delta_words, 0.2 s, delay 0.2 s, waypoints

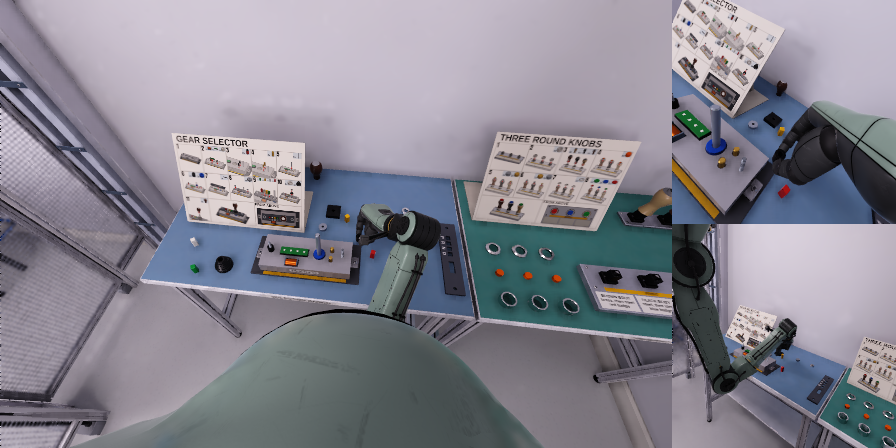R 74 679 439, -25 97 2, -15 -6 99, 4, tips 19 41 149, 21 73 150, 8 54 76, -14 51 67. Base. Camera 1647, 0 81 58, 100 0 0

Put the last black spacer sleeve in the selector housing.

R left 50 near 24 ccw 3 tipleft 1 close 4t501515496i502485495m500500500r500500500 B500500500
